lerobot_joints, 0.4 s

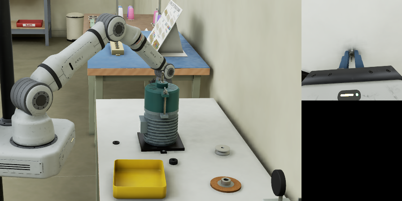R joints -47 55 77 0 48 -85, 499 479 735, 0 0 -100, 74 67 0, 15. Torso joints 407. Base. Camera 558 -1609 1531, -5 95 -32, 100 6 3
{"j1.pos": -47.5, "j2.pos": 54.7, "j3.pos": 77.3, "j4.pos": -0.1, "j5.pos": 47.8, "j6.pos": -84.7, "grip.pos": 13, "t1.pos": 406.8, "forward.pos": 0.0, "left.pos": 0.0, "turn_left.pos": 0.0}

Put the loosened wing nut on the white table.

{"j1.pos": -47.5, "j2.pos": 54.6, "j3.pos": 77.4, "j4.pos": -0.1, "j5.pos": 47.7, "j6.pos": -84.7, "grip.pos": 27, "t1.pos": 406.7, "forward.pos": 0.2, "left.pos": 0.0, "turn_left.pos": 0.0}
